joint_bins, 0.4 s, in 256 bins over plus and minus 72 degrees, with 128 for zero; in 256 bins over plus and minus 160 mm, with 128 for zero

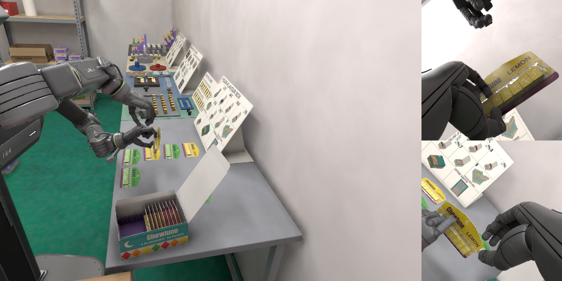R joints 118 12 -99 107 75 -67 79, 461 101 262, 6 3 -100, 91 40 7, 13, tips 12 26 104, 20 52 105, 5 52 105, -8 34 55, -18 33 50. L joints 8 43 -46 131 -69 -65 83, 486 177 158, 93 15 -34, -34 -2 -94, 8, tips 14 -24 90, 15 -52 91, 6 -37 53, -9 -35 47, -18 -35 43. Torso joints 690. Base. Camera 672 -673 643, 1 87 -49, 100 2 6

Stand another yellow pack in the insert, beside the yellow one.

128 128 128 128 128 128 128 41 128 128 128 128 128 128 128 128 128 128 128 128 128 128 128 120 93 129 110 75 123 127 0 128 128 128 128 128 128 128 128 128 128 128 128 128 128 128 128 128 128 128
